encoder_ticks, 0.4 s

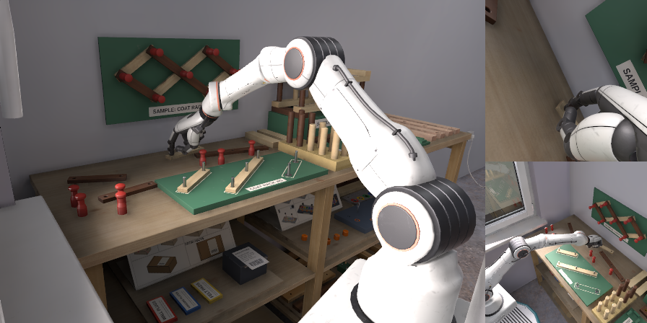R joints 20 47 66 6 25 -52, 862 -270 24, 13 -34 -93, 98 18 8, 0, tips 47 110 134, 41 156 172, 8 57 91, -14 53 83, -31 53 77. Torso joints 371. Base. Camera -38 579 444, 59 -74 -34, -77 -63 3
2270,2582,2804,2119,2332,1455,0,47,110,134,41,156,172,8,57,91,-14,53,83,-31,53,77,371,0,0,2048

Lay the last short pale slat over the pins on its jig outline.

2284,2559,2844,2318,2366,1174,0,46,110,134,42,154,172,8,57,90,-14,53,83,-30,53,77,371,0,0,2048
